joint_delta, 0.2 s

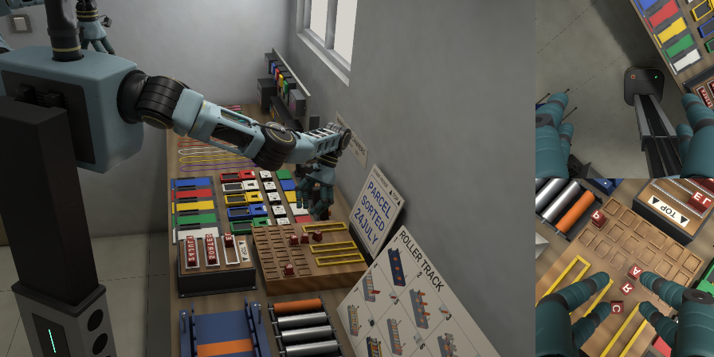R joints 43 50 -42 50 -112 106 98, 408 -477 125, -44 15 -89, 29 96 1, 30, tips 19 -23 131, 19 23 131, -19 23 131, -19 -23 131. L joints 138 61 -109 123 -58 98 -29, 352 212 464, 0 0 -100, 0 -100 0, 112, tips 19 66 131, 19 -66 131, -19 -66 131, -19 66 131. Torso joints 890. Base. Camera -768 -871 911, 79 36 -49, 42 -91 2

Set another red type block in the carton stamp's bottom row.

R558468483399469494456500t500500500i500500500m500500499r500500500 L500500500500501500500500 B500500500
